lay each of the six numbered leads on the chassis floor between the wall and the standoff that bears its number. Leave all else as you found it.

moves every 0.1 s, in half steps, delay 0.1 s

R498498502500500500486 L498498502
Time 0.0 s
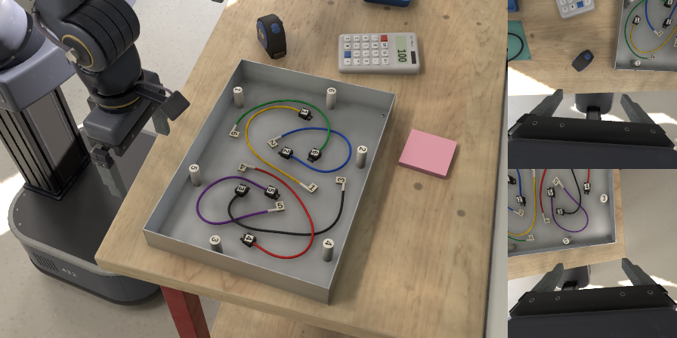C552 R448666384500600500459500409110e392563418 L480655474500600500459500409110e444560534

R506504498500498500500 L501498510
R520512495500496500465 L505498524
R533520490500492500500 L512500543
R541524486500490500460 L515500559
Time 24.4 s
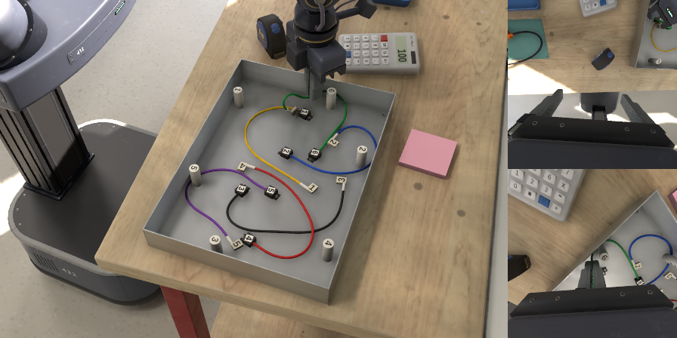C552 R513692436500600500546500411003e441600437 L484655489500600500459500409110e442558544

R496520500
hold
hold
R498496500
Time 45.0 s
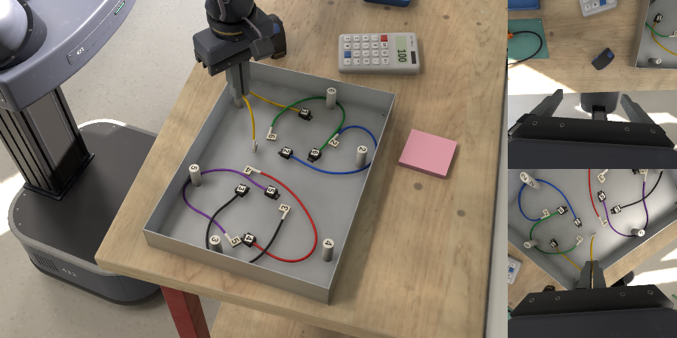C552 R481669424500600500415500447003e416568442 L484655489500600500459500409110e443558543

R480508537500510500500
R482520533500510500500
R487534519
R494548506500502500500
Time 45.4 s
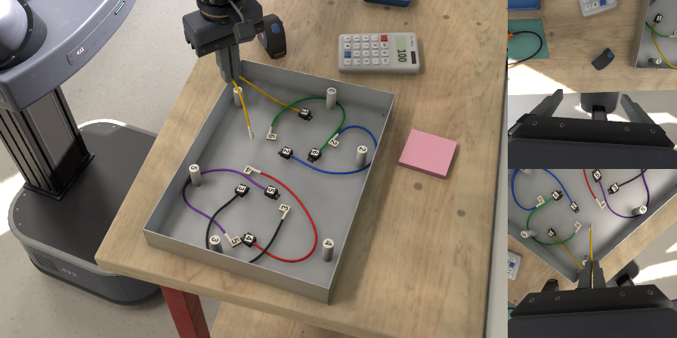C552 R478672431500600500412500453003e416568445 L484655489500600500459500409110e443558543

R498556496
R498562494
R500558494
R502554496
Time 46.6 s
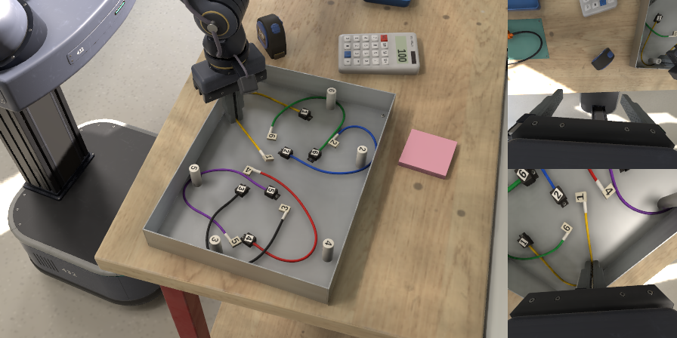C552 R478694430500600500411500454003e427578443 L484655489500600500459500409110e442558544

hold
hold
hold
hold
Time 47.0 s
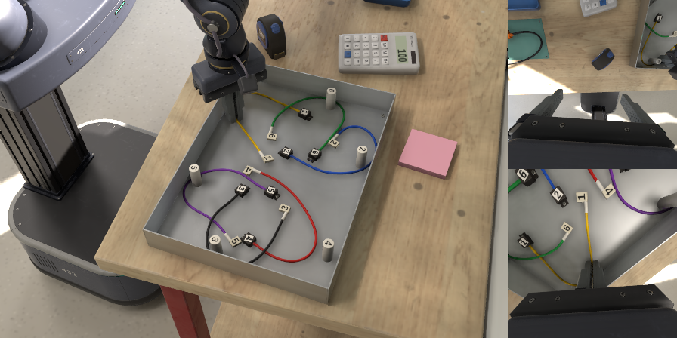C552 R478694430500600500411500454003e427578443 L484655489500600500459500409110e442558543

hold
hold
hold
hold
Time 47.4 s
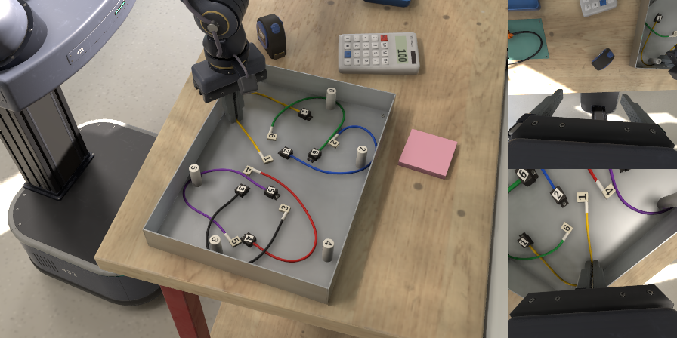C552 R478694430500600500411500454003e427578443 L484655489500600500459500409110e443558543

hold
R498498500500502500510
R498498500500502500508
hold
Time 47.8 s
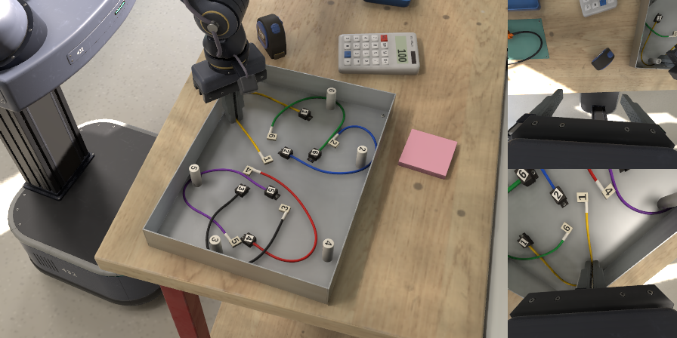C552 R478694430500600500411500454003e427578443 L484655489500600500459500409110e442558543

hold
hold
hold
R500498500
R504494492
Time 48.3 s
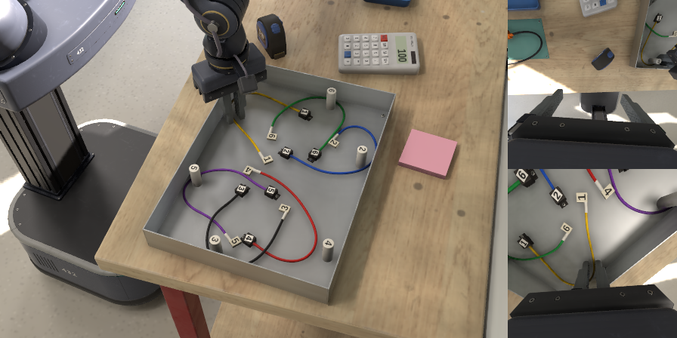C552 R478694430500600500411500455011e427578443 L484655489500600500459500409110e442558543

R507488482
R507474480
R505460488
R500444494
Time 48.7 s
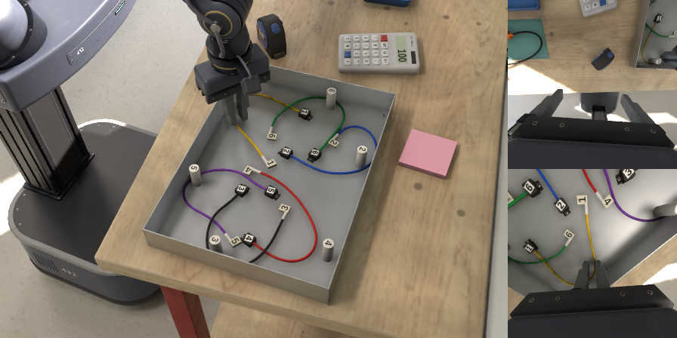C552 R480690426500600500411500455011e425576442 L484655489500600500459500409110e442558543

R500436496
R507446486
R515466473
R527486451500498500500
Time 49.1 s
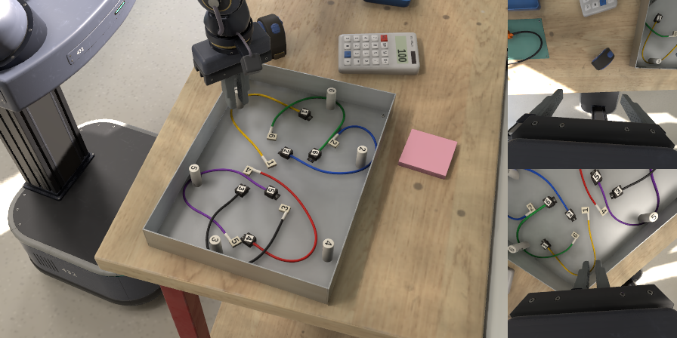C552 R481679424500600500411500455011e421573441 L484655489500600500459500409110e443558543

R537498434
R544504422
R546506418
R548504416
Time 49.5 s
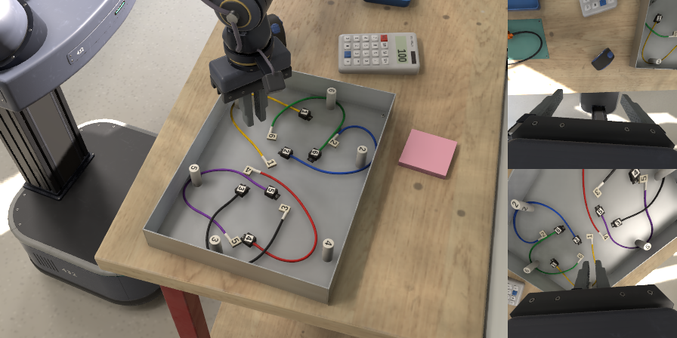C552 R489678411500600500411500454011e426579435 L484655489500600500459500409110e443558543

R548504416
R546506420
R542506424500498500500
R533502442
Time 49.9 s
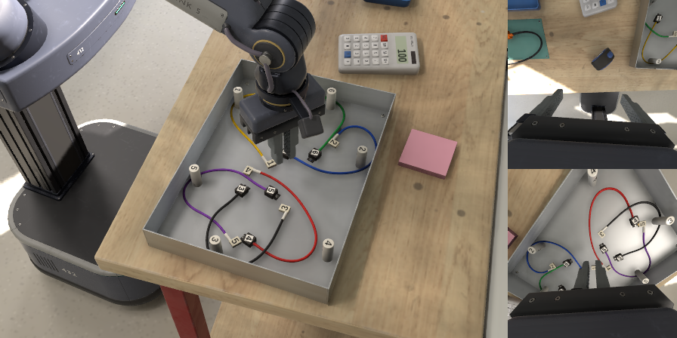C552 R500680393500600500411500454011e434593425 L484655489500600500459500409110e442558544

R522500461
R511498481
hold
R498498502500500498500
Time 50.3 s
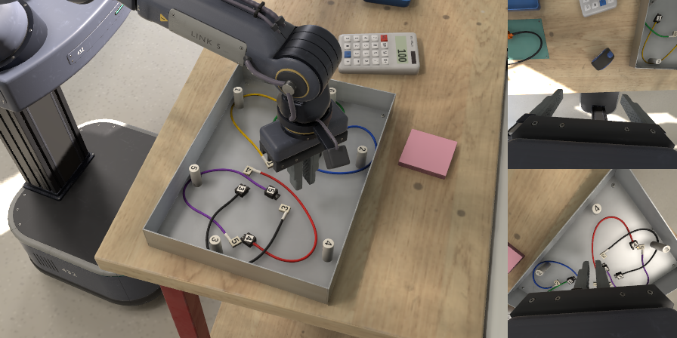C552 R505680383499600500412499453011e437606419 L484655489500600500459500409110e442558544

hold
hold
R500514500
R500530498
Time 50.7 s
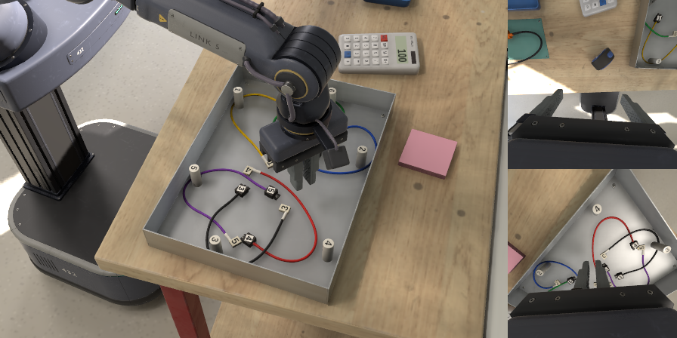C552 R505681383500600500412500453011e437606419 L484655489500600500459500409110e442558544

R500546498500502500500
R498556500
R498548500
R498532500
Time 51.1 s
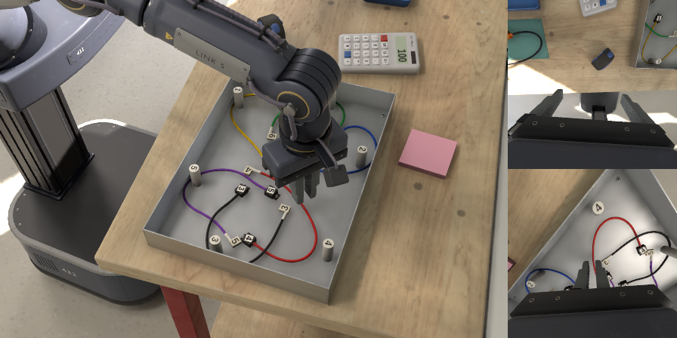C552 R506690383500600500411500454011e439610418 L484655489500600500459500409110e442558544

R498516500
R498506502
hold
R498498502500500500489
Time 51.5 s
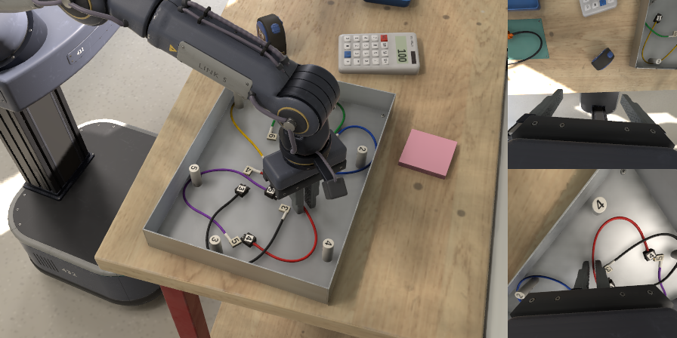C552 R506695383500600500411500454011e439613418 L484655489500600500459500409110e442558544

hold
hold
hold
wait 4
R498484500
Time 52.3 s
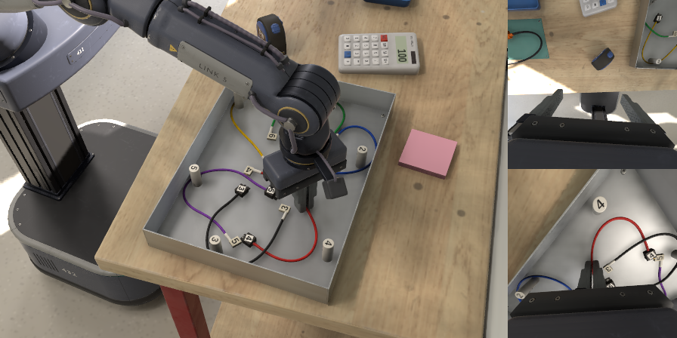C552 R506695383500600500411500454003e439613418 L484655489500600500459500409110e442558544

R500464498498500498500
R505442490496500494500
R509426478495500490500
R516418469493500488500
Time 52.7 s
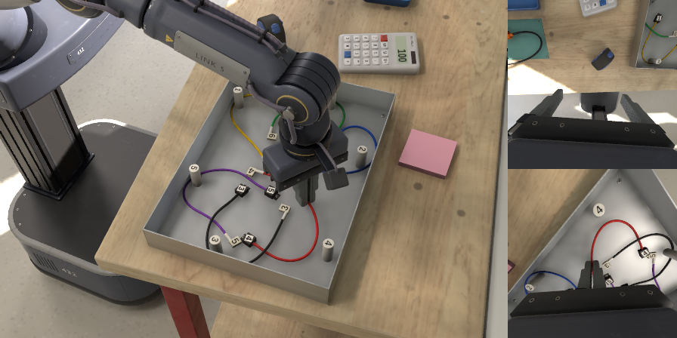C552 R507686381503600498411502454003e437607418 L484655489500600500459500409110e442558544

R520420463491498486500
R522438459489498483500
R524462455489498481500
R524490457489498481500
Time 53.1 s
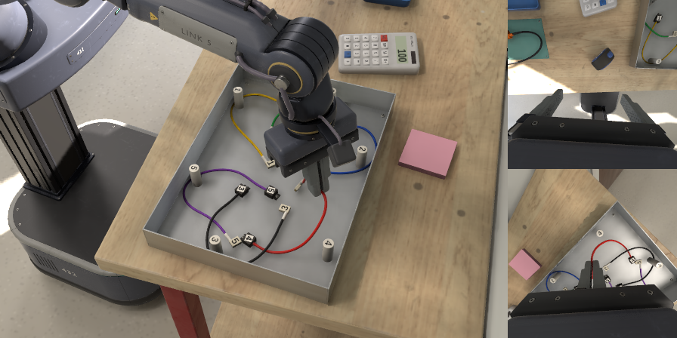C552 R512671372514599491413509452003e435605416 L484655489500600500459500409110e442558544

R520512465491498484500
R513530483
R506544496
R502552504500500502500
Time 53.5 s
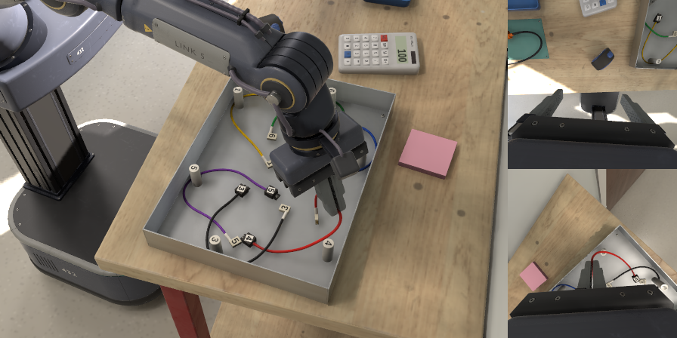C552 R516675366523596487414514451003e436608414 L484655489500600500459500409110e442558544

R496556508
R494556508502500502500
R494550508502500504500
R494544506502500504500
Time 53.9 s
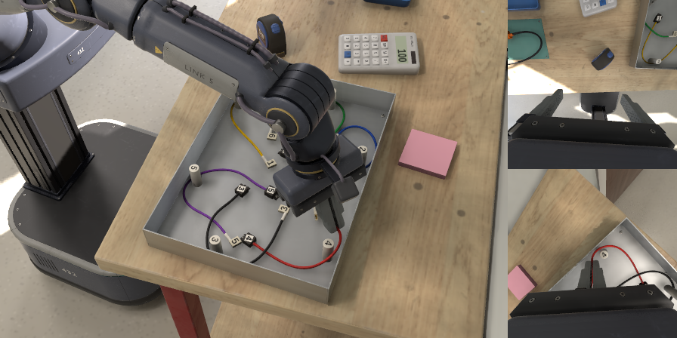C552 R516688367521597488414513451003e437614414 L484655489500600500459500409110e442558544

R494534504
R494518502
hold
R498498502
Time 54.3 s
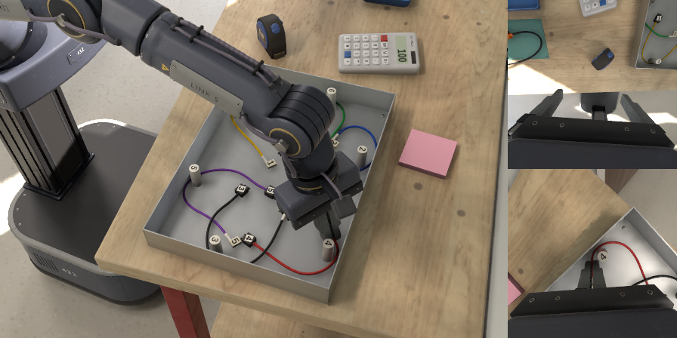C552 R515694367520597488414512451003e438616413 L484655489500600500459500409110e442558544

hold
hold
hold
hold
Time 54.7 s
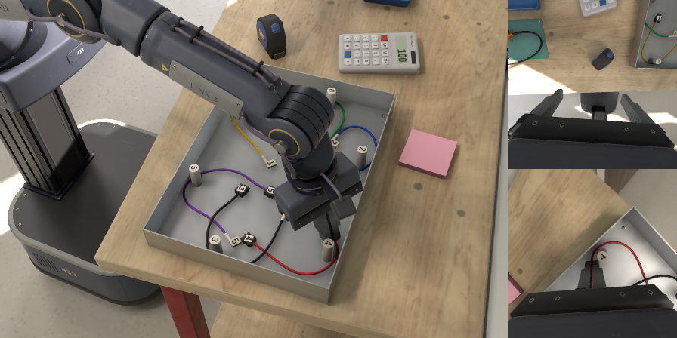C552 R515694367520597488414512451003e438616413 L484655489500600500459500409110e442558544

hold
hold
hold
hold
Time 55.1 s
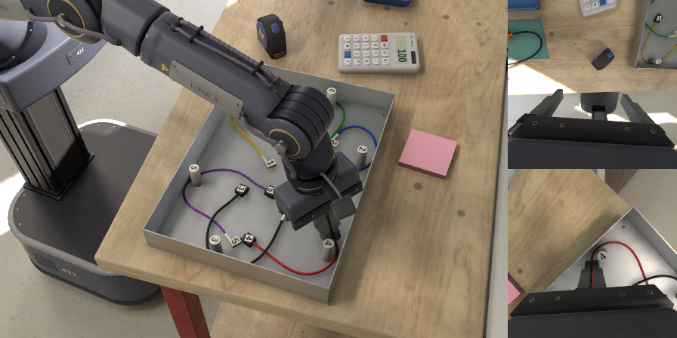C552 R515694368520597488414512451003e438616413 L484655489500600500459500409110e442558544

hold
hold
hold
hold
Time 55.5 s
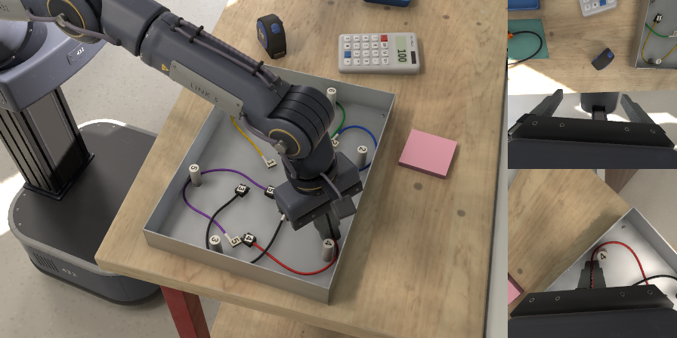C552 R515694368520597488414512451003e438616413 L484655489500600500459500409110e442558544

hold
hold
hold
hold
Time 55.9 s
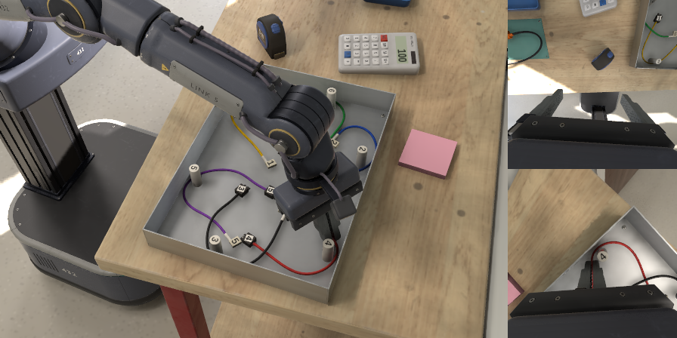C552 R515694368520597488414512451003e438616413 L484655489500600500459500409110e442558544

hold
hold
R498498502500500500510
R498498502500500500508
hold
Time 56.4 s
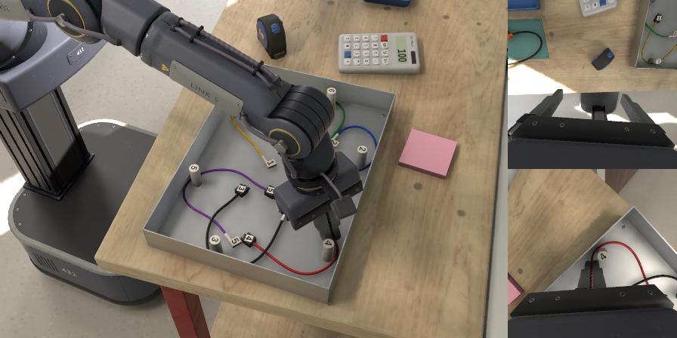C552 R515694368520597488414512451003e438616413 L484655489500600500459500409110e442558544

hold
hold
hold
R496498502
R491494512
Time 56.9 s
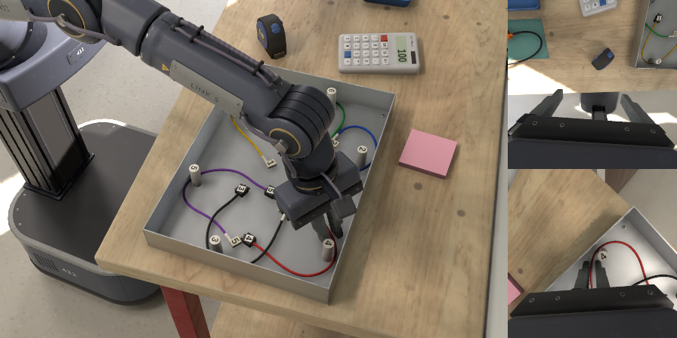C552 R515694368520597488414512451010e438616413 L484655489500600500459500409110e442558544

R487486521502500502500
R485470521502500504500
R485456515504500506506
R481436515505498510500
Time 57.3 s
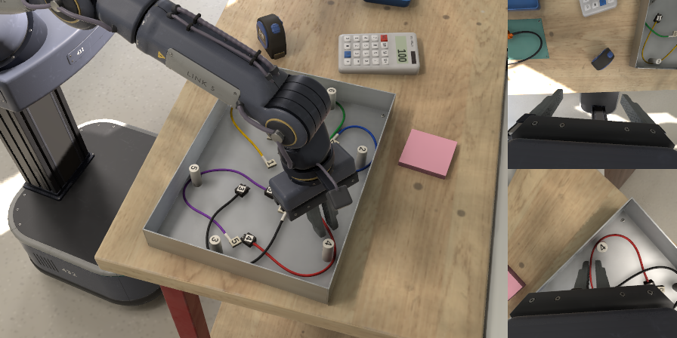C552 R513690371518598490413511451011e437609415 L484655489500600500459500409110e442558544

R479422517507494512525
R477424525505484512500
R476442531503474512525
R476454533501470510500e495468520
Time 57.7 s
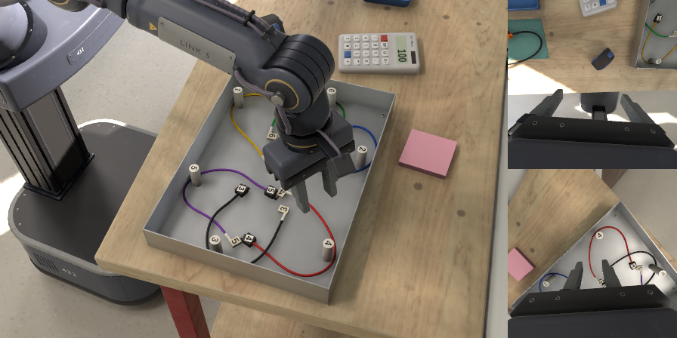C552 R509676374511599494416506446036e435604416 L484655489500600500459500409110e442558544

R476460531502468508526
R476460533502468506500
R476462533502468506526
R476462531502468506500
